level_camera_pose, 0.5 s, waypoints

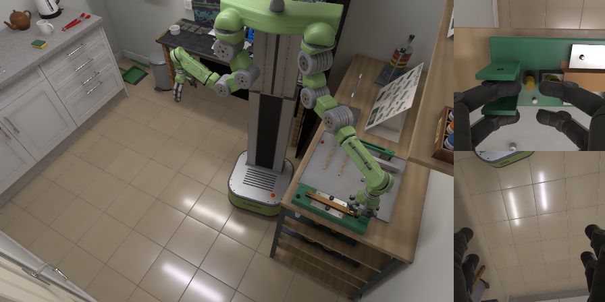R -296 1197 1407, 0 100 0, -61 0 -79, 126, tips 18 -74 147, 18 74 147, -18 74 147, -18 -74 147. L 558 1251 620, 0 100 0, -86 0 50, 17, tips 18 17 131, 18 -16 131, -18 -18 131, -18 16 131. Base. Camera 1341, -3 79 62, 100 4 0
R426799602500600500439500421126t500500500i500500500m500500500r500500500 L639813405500600500414500550017t500500500i500500500m500500500r500500500 B500500500

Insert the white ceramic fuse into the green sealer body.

L643805411500600500431500573015t500499500i500501500m500502500r500500499
